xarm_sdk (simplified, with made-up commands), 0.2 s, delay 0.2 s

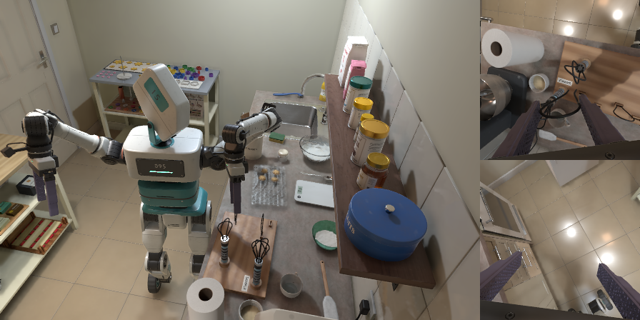R 487 -280 409, 34 0 -94, -66 -71 -25, 128. L 409 332 371, 30 7 -95, -93 -19 -30, 64. Base. Camera 1213 342 1193, -79 0 -61, -3 100 4
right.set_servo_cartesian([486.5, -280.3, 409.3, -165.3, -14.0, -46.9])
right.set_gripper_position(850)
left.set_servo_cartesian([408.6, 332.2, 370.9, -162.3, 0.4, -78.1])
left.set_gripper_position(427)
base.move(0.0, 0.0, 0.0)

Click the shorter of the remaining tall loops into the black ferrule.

right.set_servo_cartesian([486.7, -280.1, 409.1, -165.3, -13.9, -46.9])
left.set_servo_cartesian([407.8, 294.9, 391.3, -162.0, -0.3, -73.8])
left.set_gripper_position(326)
